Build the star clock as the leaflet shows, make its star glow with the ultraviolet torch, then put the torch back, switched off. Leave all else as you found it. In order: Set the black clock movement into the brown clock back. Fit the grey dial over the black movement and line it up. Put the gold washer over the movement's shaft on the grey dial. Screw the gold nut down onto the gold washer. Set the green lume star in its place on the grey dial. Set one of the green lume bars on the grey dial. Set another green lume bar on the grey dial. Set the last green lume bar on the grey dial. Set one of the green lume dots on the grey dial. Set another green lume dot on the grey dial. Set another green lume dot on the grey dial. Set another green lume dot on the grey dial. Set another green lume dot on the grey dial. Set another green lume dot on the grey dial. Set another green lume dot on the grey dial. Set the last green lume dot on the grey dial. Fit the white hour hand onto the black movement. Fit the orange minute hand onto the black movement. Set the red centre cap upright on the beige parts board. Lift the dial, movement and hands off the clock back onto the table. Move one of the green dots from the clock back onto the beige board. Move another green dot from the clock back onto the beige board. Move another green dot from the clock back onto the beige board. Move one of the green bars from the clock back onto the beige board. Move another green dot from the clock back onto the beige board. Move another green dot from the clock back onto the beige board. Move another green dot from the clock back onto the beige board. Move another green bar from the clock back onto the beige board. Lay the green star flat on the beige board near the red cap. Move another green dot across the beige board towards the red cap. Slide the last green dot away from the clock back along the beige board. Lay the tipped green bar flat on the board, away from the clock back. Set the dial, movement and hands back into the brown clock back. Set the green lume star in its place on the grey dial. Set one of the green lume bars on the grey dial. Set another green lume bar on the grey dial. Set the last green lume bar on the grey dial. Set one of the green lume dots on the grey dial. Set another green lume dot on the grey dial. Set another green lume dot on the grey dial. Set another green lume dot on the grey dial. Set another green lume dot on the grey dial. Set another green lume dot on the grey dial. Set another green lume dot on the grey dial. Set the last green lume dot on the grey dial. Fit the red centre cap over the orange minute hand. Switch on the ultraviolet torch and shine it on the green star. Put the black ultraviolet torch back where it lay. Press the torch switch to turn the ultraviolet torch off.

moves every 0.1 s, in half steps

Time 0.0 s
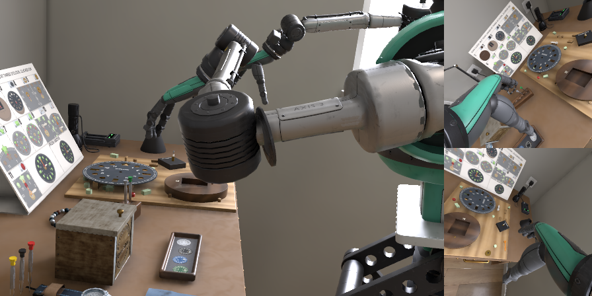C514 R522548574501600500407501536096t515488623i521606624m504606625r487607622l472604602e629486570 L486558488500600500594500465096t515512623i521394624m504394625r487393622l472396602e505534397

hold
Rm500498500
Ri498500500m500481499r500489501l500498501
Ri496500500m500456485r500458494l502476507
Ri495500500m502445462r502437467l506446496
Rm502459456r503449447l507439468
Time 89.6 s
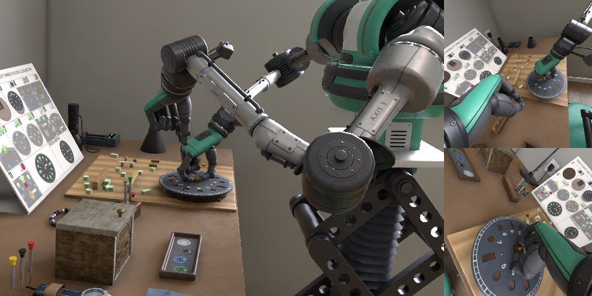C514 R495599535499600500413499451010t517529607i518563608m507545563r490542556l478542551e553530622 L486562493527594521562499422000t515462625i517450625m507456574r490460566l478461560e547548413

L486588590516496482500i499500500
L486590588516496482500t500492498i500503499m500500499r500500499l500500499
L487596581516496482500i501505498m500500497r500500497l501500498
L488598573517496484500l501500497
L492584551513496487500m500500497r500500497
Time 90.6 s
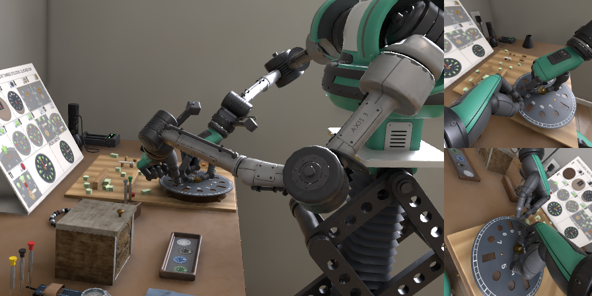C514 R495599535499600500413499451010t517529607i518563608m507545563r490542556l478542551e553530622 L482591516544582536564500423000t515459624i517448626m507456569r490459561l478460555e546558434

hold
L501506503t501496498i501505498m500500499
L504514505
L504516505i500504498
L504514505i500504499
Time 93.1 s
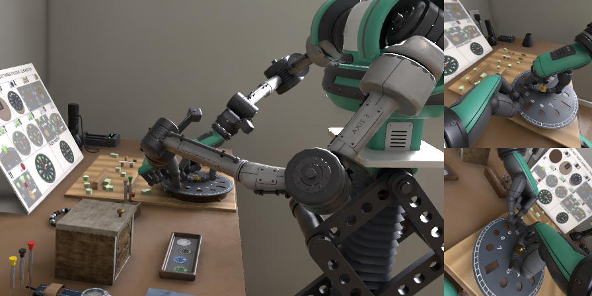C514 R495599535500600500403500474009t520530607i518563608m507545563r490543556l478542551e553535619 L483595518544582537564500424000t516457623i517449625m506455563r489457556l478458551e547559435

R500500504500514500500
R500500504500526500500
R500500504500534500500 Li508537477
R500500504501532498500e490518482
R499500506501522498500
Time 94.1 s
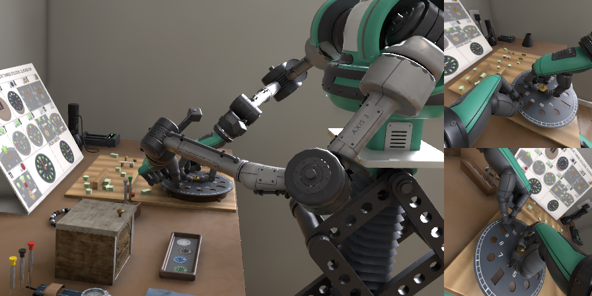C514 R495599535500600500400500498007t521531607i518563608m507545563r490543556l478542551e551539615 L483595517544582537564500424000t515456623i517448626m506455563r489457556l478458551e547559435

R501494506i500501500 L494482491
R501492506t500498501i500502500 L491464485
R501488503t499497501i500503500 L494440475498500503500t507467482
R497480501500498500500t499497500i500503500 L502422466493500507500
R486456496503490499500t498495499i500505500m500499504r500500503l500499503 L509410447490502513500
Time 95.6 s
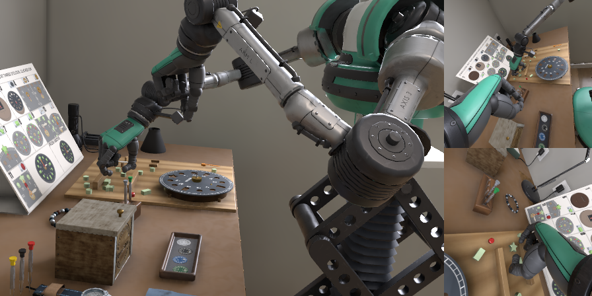C514 R445597525489599510437501422017t517525606i517569608m506544574r490541566l479540559e526531596 L490540462509599508561501420000t514459623i518448626m506456565r490458558l478459553e554538398

R459546491502470508500l500499501 L517450396485504517500r500500502l501501502
R485528498501484506500 L517472416489502514500r500500501
L512494442492502509500r500500501l501500501
R502502501 L506504471495502504500
R500502500
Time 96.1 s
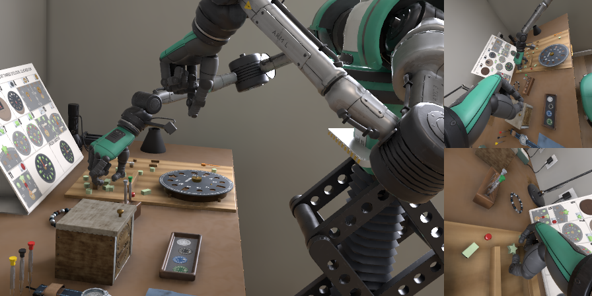C514 R442601524485598510445500416017t517525606i517569608m506544574r490541566l478539560e524533591 L493536446500600500559500419000t514459623i518448626m506456567r490458560l479460554e565532390

L498502499m500500501
Li500503499
hold
hold
R503500499
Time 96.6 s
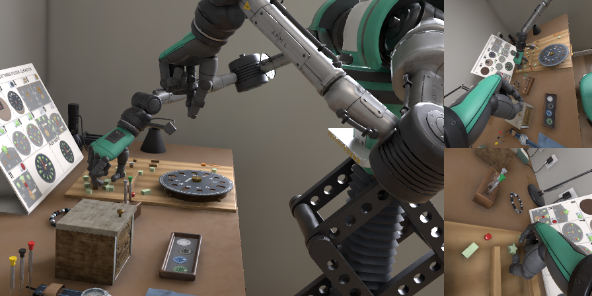C514 R442602524485598509445500416017t517525606i517569608m506544574r490541566l478539560e524533591 L492536446500600500559500419000t514460623i518449626m506456568r490458560l479460554e565532390

hold
hold
hold
R503508502t501505500i501495500
R506516501500498500500 Lt501497499
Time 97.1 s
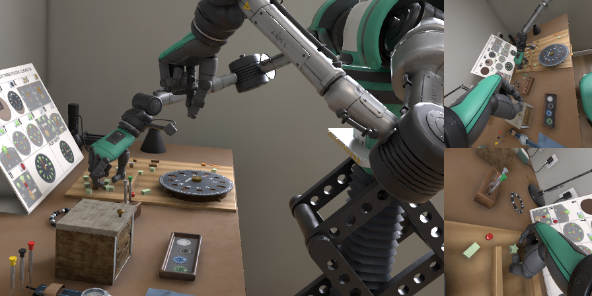C514 R442603524485598509445500416013t517527606i517567608m506544574r490541566l478539560e524533591 L492536446500600500559500419000t514460623i518449626m506456568r490458560l479460554e565532390

R504514500t500504500i500494500
R502508501t500502500i501494500
Ri501494500 Li500503499
R500502500t500502500i501494500
Rt500503500i500494500
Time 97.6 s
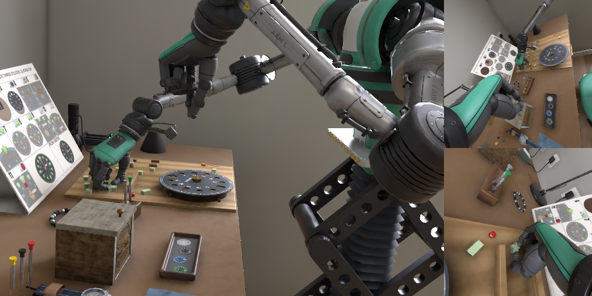C514 R442605524485598509446500416006t518530607i519559609m506544574r490541566l478539560e524534590 L492536446500600500559500419000t514460623i518449626m506456568r490458560l479460554e565532390

Rt500502500i500499499
R500496500t500503498i500496497r500500499l501500499
R503488502500502500500t501506496i502493495m500500497r500500497l501500497
R516466508500506500500t501508495i502490494
R534446517500512500500m500500497r500500497l501500497
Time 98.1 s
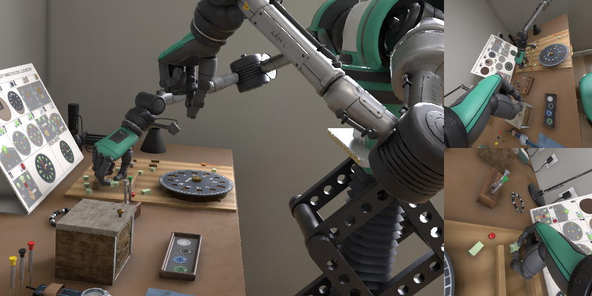C514 R445600525485598510443500418005t518532607i519559609m506544571r490541564l479539557e525533593 L492536446500600500559500419000t514460623i518449626m506456568r490458560l479460554e565532390

R561444531500518500500t500507496i501491495m500500497r500500497l501501497 L502498501
R584454540501526498500i502490494m500500497e549480580
R596470545499530497500m500500497r500500497l500500498
R600482548498530499500m500500497r500500497l500500498
R601504550501530498500m501500497l500500498
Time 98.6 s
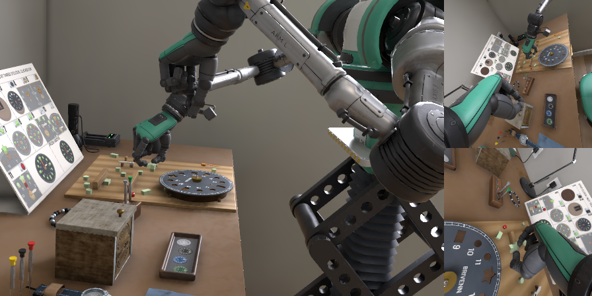C514 R467591536487598512426499433005t519532607i519559608m506544567r490540559l479540553e538529612 L492536446500600500559500419000t514460623i518449626m506456568r490458560l479460554e565532390

R594518546501528498500m501500497r500501497l500501498
R567530532501522498500
R539534517501516498500m500501498l500501499
R515526507
Rt499505497i501493496r499501499l500501499
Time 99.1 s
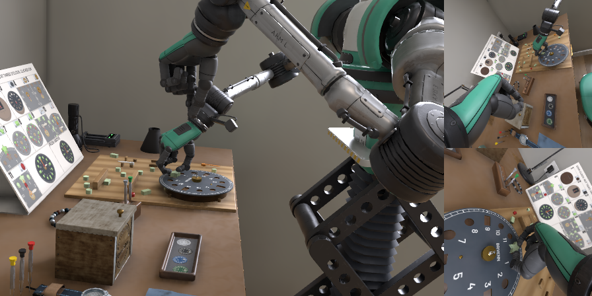C514 R479597542490598515417500445005t519532607i519559608m507545563r490541557l478541551e549530619 L492536446500600500559500419000t514460623i518449626m506456568r490458560l479460554e565532390

Rt499502497i500495497m500500499
Rr500502499
R500500500498502499500t499502498r500501500
R497500505495502492500m500500501l500500501
R493500507494502487500
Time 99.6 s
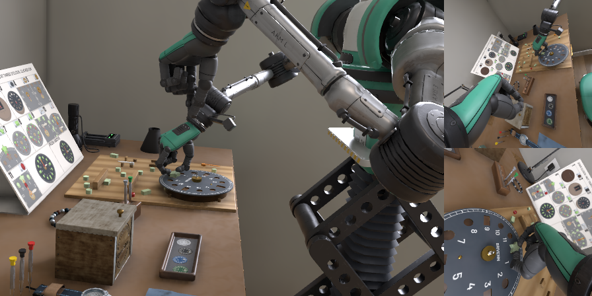C514 R479597543494599513416502446005t518532607i518559608m507545563r490543556l478542551e548530619 L492536446500600500559500419000t514460623i518449626m506456568r490458560l479460554e565532390

R493500507495500490500
R498502503498500496500
R499502502
R500502500
R500504500
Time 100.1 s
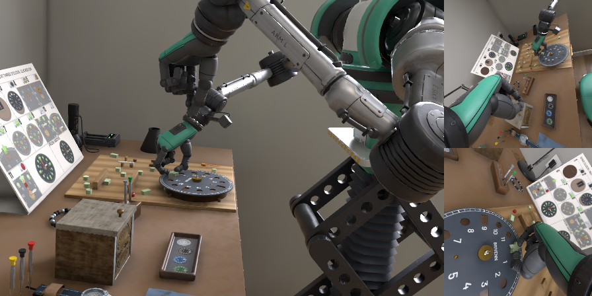C514 R478598543497599511416503446005t518532607i518559608m507545564r490543557l478542551e548530619 L492536446500600500559500419000t514460623i518449626m506456568r490458560l479460554e565532390

R500506500
R500506500
R502506501
hold
hold
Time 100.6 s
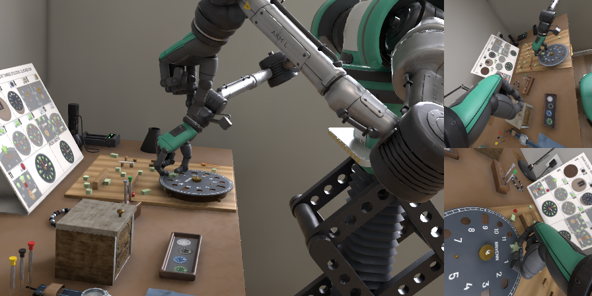C514 R479599543496599511416503446005t518532607i518559608m507545564r490543557l478542551e548530619 L492536446500600500559500419000t514460623i518449626m506456568r490458560l479460554e565532390

R500502500t500501499i501497499
R500500500t500500501i500499500
Rt500499500i500501500
Rt500498500i500502500
R500498500t500497500i500503500
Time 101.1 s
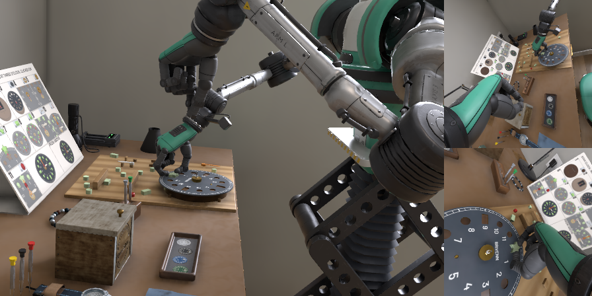C514 R478599543497599511416503446007t518530607i518561608m507545564r490543557l478542551e548530619 L492536446500600500559500419000t514460623i518449626m506456568r490458560l479460554e565532390

R500492500t500496500i499503500
R500484500t499492501i498509500m500499504r500499502l501498502
R497478501500498500500t499495500i499508499m500500506r500497504l500499503
R479470496502488501500m500500506r500498506l500499504
R455468489502474504500t500500499m499500506r500499504e469482490
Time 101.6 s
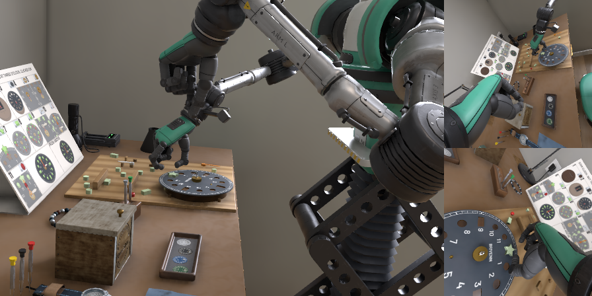C514 R476594543495599512419503441019t517523607i517570607m507544570r490540562l478540555e547528619 L492536446500600500559500419000t514460623i518449626m506456568r490458560l479460554e565532390

R429480482505456508500m499499505
R412496479508442510500r500500502l501500502
R403510478507434511500r500500502
R403518478503434514500r500500502
R407526480501434514500r500500502l500500502
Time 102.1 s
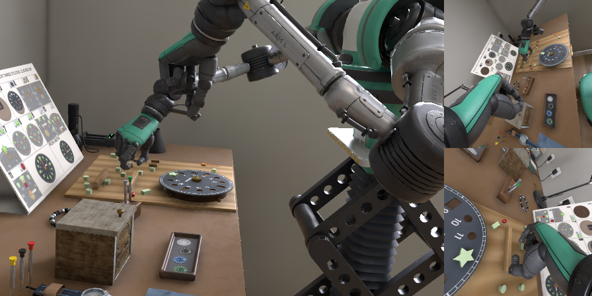C514 R452595537480598510460502408018t517524606i517570607m506543574r490540564l479540557e533527609 L492536446500600500559500419000t514460623i518449626m506456568r490458560l479460554e565532390

R414532482501438514500
R436532486500448512500
R461530490501462510500l500499501
R482520496500478507500
hold
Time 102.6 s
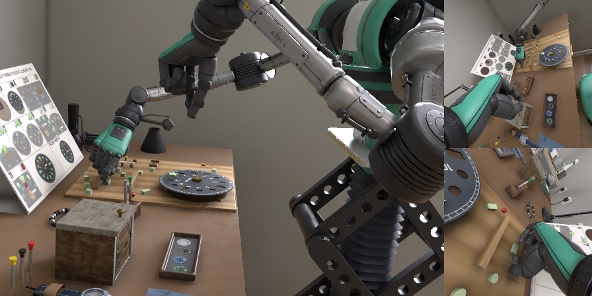C514 R439602534471596501495500400018t517524606i517570607m506543574r490540566l478539560e524532592 L492536446500600500559500419000t514460623i518449626m506456568r490458560l479460554e565532390

Rl501500500
hold
hold
hold
R501508498500496500500t500505500i500495500
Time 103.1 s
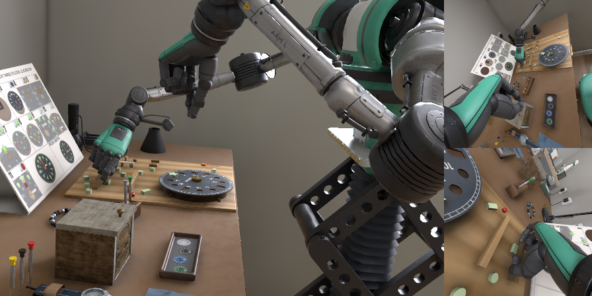C514 R439602534471596502495500400018t517524606i517570607m506543574r490540566l479539559e524532591 L492536446500600500559500419000t514460623i518449626m506456568r490458560l479460554e565532390

R502514497500492500500
R501512498
R500506500t500502500i500495500
R500504500
Rt500502500i500495500
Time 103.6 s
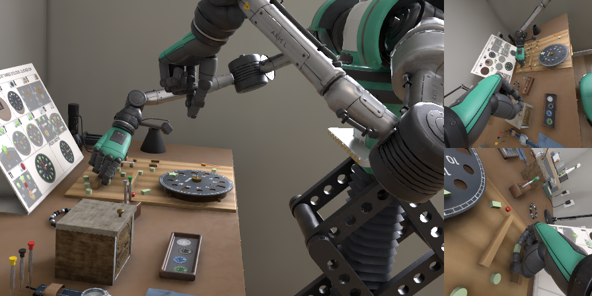C514 R439605534471596500498500400009t517529606i518563608m506543574r490540566l479539559e524533589 L492536446500600500559500419000t514460623i518449626m506456568r490458560l479460554e565532390

Rt501500500i500499500
Rt500502499i500497499
R500496500t500505497i501494496m501500497r500500497l500500497
R506488499t501508496i502491495
R526468492500504500500m500500497r500500497l501500497
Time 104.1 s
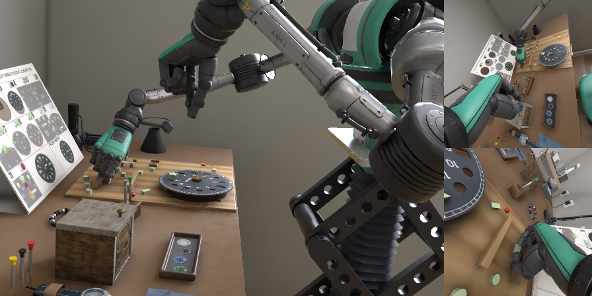C514 R440603534471596501498500400008t518530606i518563608m507543571r490540563l479539557e524533590 L492536446500600500559500419000t514460623i518449626m506456568r490458560l479460554e565532390

R555452487500508500500t501509497i502490496m500500497r500500497l501501498
R588452479500516500500m500500497l501501498e537472584
R612464471500520500500t500509496m500500497r500500497l500500498
R625474465498522499500m500500497r500500497l500500498
R626482463498524499500
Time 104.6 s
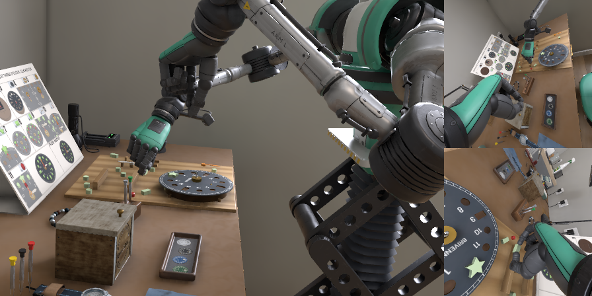C514 R466593527470595506482500402008t518530607i518562608m506543567r490540559l479540554e533527609 L492536446500600500559500419000t514460623i518449626m506456568r490458560l479460554e565532390

R625496465499524497500m500500497r500501497l500501498
R620510466499522497500
R588520475498518499500
R554526484498514499500m500501498r500501499l500501499
R523518493
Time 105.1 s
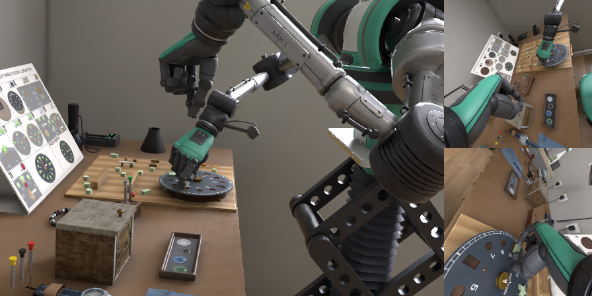C514 R489597521473596510466500406008t518530607i518562608m506544563r490541557l478541552e543532614 L492536446500600500559500419000t514460623i518449626m506456568r490458560l479460554e565532390

R507506497500502500500
Rm500501500r499501499
hold
hold
hold
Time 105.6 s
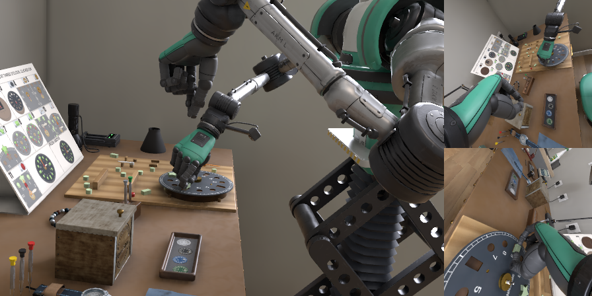C514 R489597521472596510466500406009t518530607i518562608m506545563r490542556l478542551e543533614 L492536446500600500559500419000t514460623i518449626m506456568r490458560l479460554e565532390

hold
hold
R499500502
hold
R500500500
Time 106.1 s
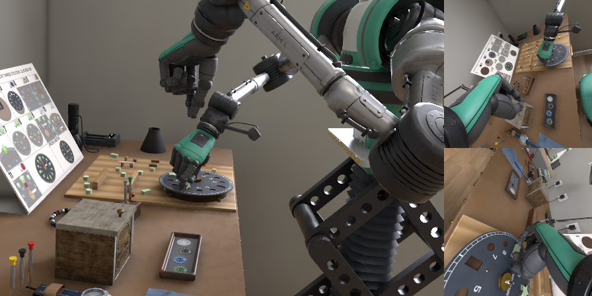C514 R489597521472596510466500406009t518530607i518562608m506545563r490542556l478542551e543533614 L492536446500600500559500419000t514460623i518449626m506456568r490458560l479460554e565532390

hold
R499500497501500498500
R498500496502500497500
R499500494502500497500
R499502497
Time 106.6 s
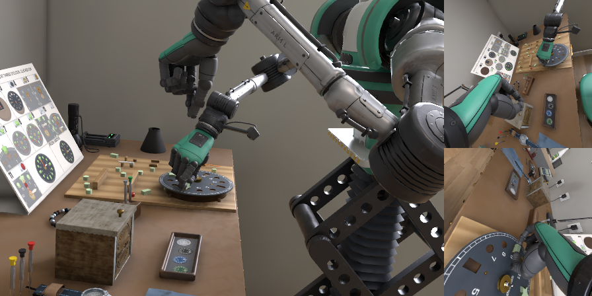C514 R489598520474596511466501406009t518530607i518562608m506545563r490542556l478542551e542533613 L492536446500600500559500419000t514460623i518449626m506456568r490458560l479460554e565532390

hold
R500502500
R500502500
R500504500
R500506500
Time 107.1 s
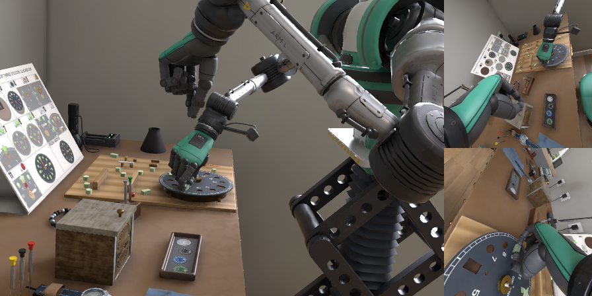C514 R489598520474596511466501406009t518530607i518562608m506545563r490542556l478542551e542533613 L492536446500600500559500419000t514460623i518449626m506456568r490458560l479460554e565532390

R500506500
R500506500
hold
hold
Rt500504498i501495498
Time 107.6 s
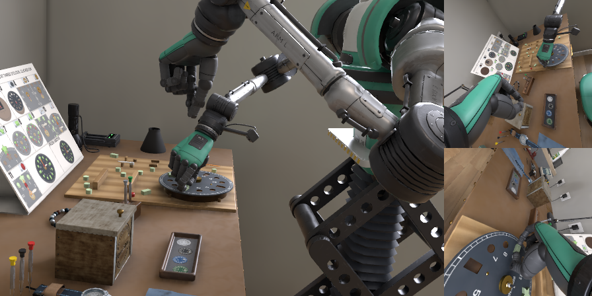C514 R489599520474596511466501406009t518530607i518562608m506545563r490542556l478542551e542534613 L492536446500600500559500419000t514460623i518449626m506456568r490458560l479460554e565532390

Rt501500500i500499500
R502500501t500499500i500501500
Rt500498500i500502500
R500498500t500497501i500503500
R500494500t500496501i500503500
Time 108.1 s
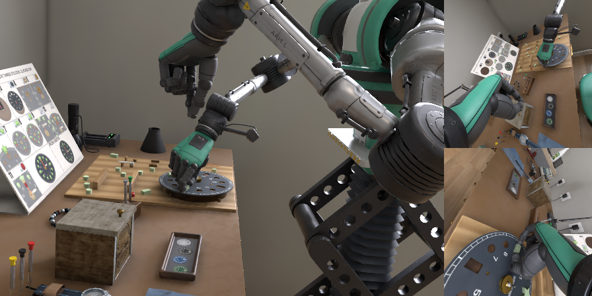C514 R489599520474596511466501406013t518528607i518565608m506545563r490542556l478542551e542534613 L492536446500600500559500419000t514460623i518449626m506456568r490458560l479460554e565532390

R500484500t499496500i499505500m500499504r500500503l501498502
R498476503t499498499i499504499m500500506r500499504l500499503 Lt500497499
R482462522i499502499m500500506r500498507l501498506
R462452547m500500506
R440458574m500499505r500500504l500500503
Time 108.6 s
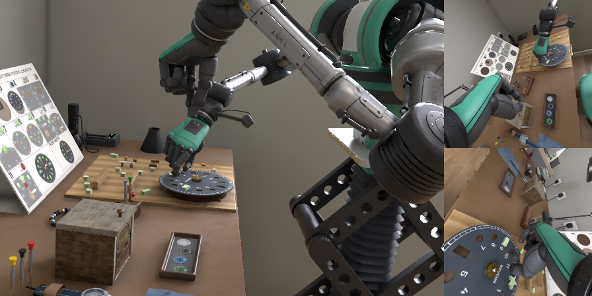C514 R484590527474596511466501406017t517525606i517569608m506544571r490540563l479539557e542529616 L492536446500600500559500419000t514459623i518449626m506456568r490458560l479460554e565532390

R426474593m500499504r500500502l500500502
R418486602r500500502l500500502
R417494604499502502500
R417502604r500500502
R418508602r500500501
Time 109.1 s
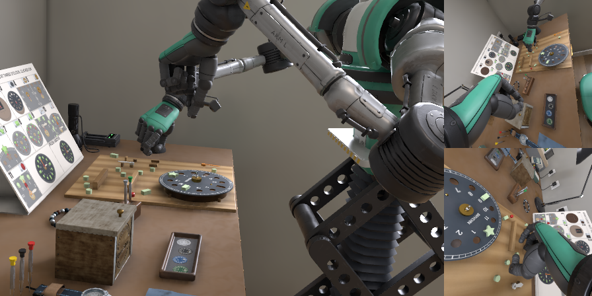C514 R462588553474596510465501406016t517525606i517569608m506544574r490540566l478539559e545521621 L492536446500600500559500419000t514459623i518449626m506456568r490458560l479460554e565532390

R418512602
R418516602e479502485
R419520600501500503500
R419524600
R425532595
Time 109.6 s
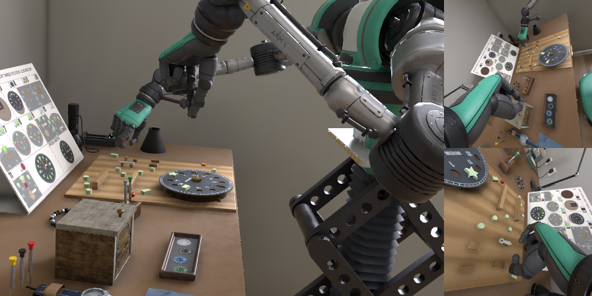C514 R441593579473596510465500406016t517525606i517569608m506544574r490540566l478539559e539523616 L492536446500600500559500419000t514459623i518449626m506456568r490458560l479460554e565532390

R430536586501502503500
R445538567
R464540546
R484530523
R495514509
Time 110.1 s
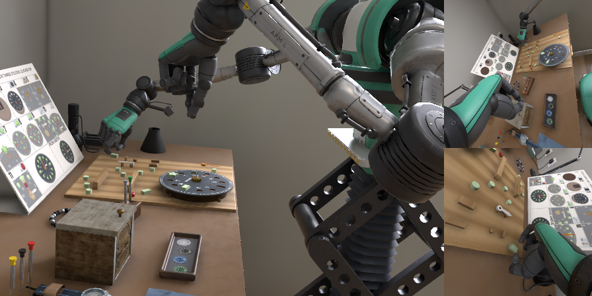C514 R431602592473596510464499407016t517525606i517569608m506544574r490540566l478539559e527528601 L492536446500600500559500419000t514459623i518449626m506456568r490458560l479460554e565532390

hold
hold
R503502495500496500500
R505506491500492500500
R504510493
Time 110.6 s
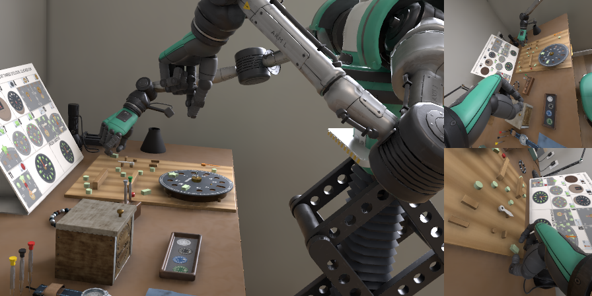C514 R431603591472595509467500405016t517525606i517569608m506544574r490540566l478539559e527529600 L492536446500600500559500419000t514459623i518449626m506456568r490458560l479460554e565532390

R503510499
R502508501
R500504500
hold
R500500500
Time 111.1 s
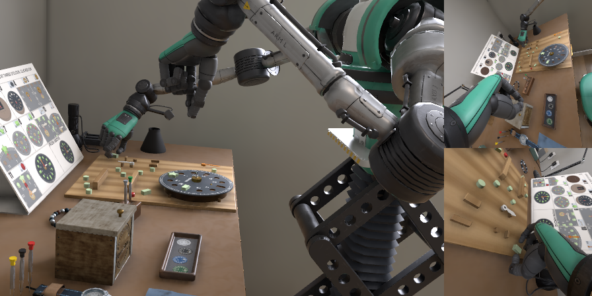C514 R431605591472596509468500405016t517525606i517569608m506544574r490540566l478539559e526529599 L492536446500600500559500419000t514459623i518449626m506456568r490458560l479460554e565532390

hold
hold
Rt500505500i500495500
R500502500
Ri500495500
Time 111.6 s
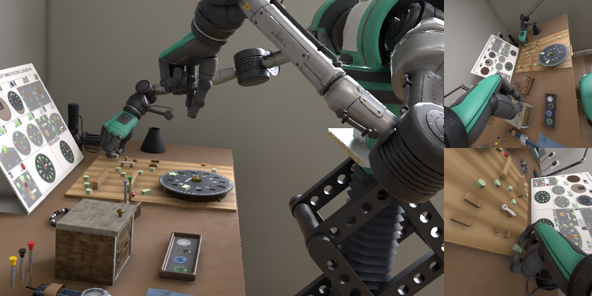C514 R431605591472596510467500405010t517529607i517565608m506544574r490540566l478539559e526529599 L492536446500600500559500419000t514459623i518449626m506456568r490458560l479460554e565532390

Ri500495500
Rt500501500i500495500
Rt500502500i500495500
Rt500503500i500495500
R500498500t500504500i500495500
